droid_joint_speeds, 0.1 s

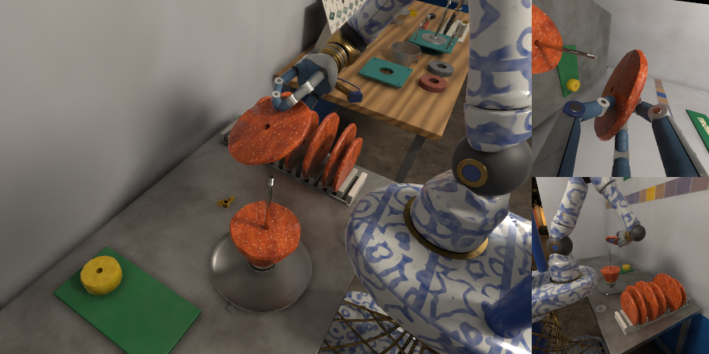R joints 24 21 -5 125 65 92 -130, 413 66 403, 12 96 -24, 35 19 92, 5, tips 0 -16 146, 6 6 144, -5 6 144. Torso joints 591. Base. Camera 173 558 767, 33 -62 -71, -85 -53 7

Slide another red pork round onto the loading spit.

[0.01, 0.58, 0.27, -0.16, -0.11, 0.38, -0.80, 0.88, 0.000, 0.000, 0.000, 0.000, 0.000, 0.000, 0.000, 0.000, 0.000, 0.000, 0.000, 0.000, 0.00]
